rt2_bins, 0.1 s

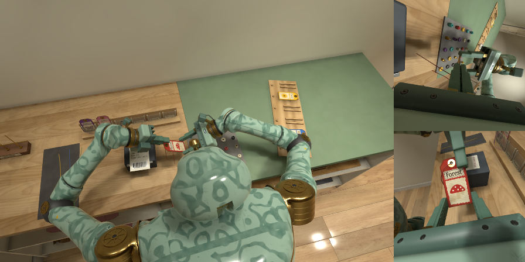R 438 -2 125, -1 86 -52, 100 1 -1, 49. L 458 65 160, 1 -82 -57, 1 -57 82, 1. Base. Camera 20 85 964, 48 -15 -86, -27 -96 2

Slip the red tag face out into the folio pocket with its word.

0 128 127 128 128 128 128 98 128 128 128 128 128 128 255 128 128 128
